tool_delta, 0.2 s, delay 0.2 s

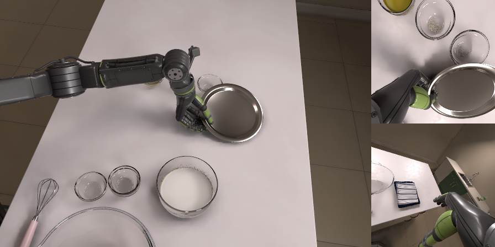R -512 441 70, 0 100 0, 61 0 -80, 96, tips 15 -12 123, 21 106 124, 4 106 125, -13 107 122, -28 104 102. L 107 817 603, 76 56 -33, 52 -83 -20, 0, tips 13 -42 123, 21 -51 126, 3 -51 125, -12 -48 121, -27 -49 109. Camera 839, 4 81 59, 100 -5 0

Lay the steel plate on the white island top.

R501500500 L501504500501500500500t500501500i500499500m500499500r500499500l500499500
